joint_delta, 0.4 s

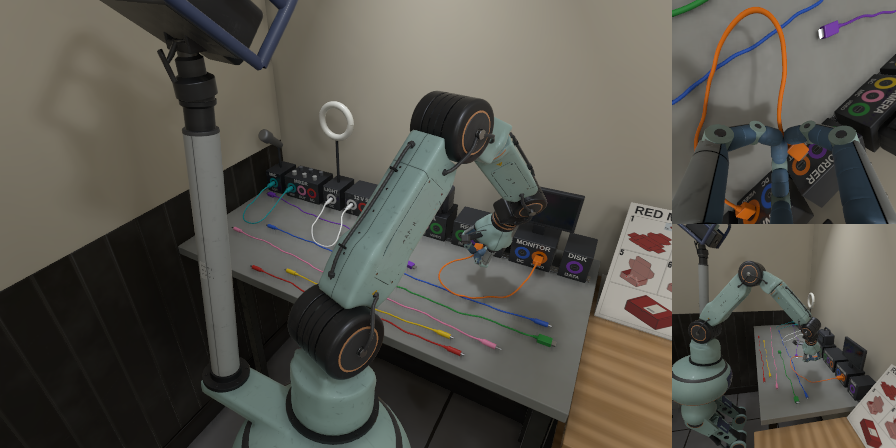R joints 20 31 98 40 46 -74, 523 -88 82, 22 37 -90, 86 36 36, 2, tips 0 -11 131, 8 4 135, -7 -2 132. Torso joints 269. Base. Camera -437 -279 786, 70 46 -54, 52 -85 -4

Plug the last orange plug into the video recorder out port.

R512559461531494505498t500505497i486492488m513498492 B500500500
